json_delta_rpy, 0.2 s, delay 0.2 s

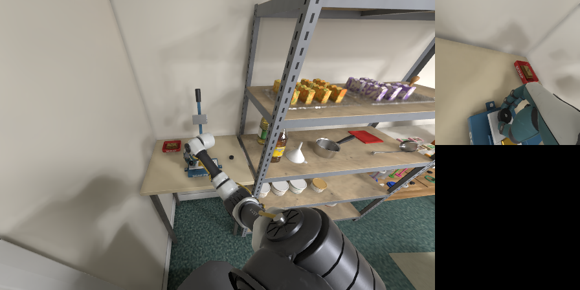R 583 -365 58, 0 0 -100, 99 14 0, 21, tips 15 28 124, 24 64 126, 6 66 125, -10 40 63, -21 39 57. Base. Head -44 38. Camera 60 -65 658, 56 -54 -63, -69 -72 1

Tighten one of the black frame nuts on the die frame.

{"arm": {"position": {"x": 0.2, "y": -0.3, "z": -0.3}, "rotation": {"roll": -0.1, "pitch": 0.2, "yaw": -23.0}, "grip": 0.07, "ring": {"ring_x": 0.1, "ring_y": -0.1, "ring_z": -1.2}, "little": {"little_x": -0.1, "little_y": 0.0, "little_z": -1.2}}}
